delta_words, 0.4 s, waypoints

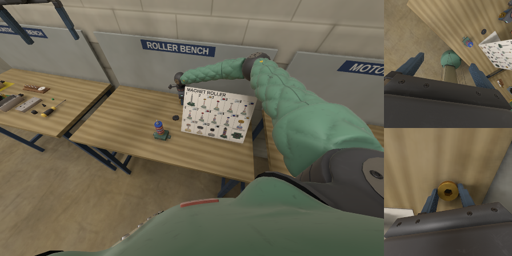R -79 721 813, 0 100 0, -9 0 100, 47. L -414 143 442, 0 100 0, 95 0 31, 110. Base. Head -18 53. Camera 733, 0 80 60, 100 0 0

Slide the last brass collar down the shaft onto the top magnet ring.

R left 3 up 19 near 9 tipaway 0 close 10 L right 0 B500500500
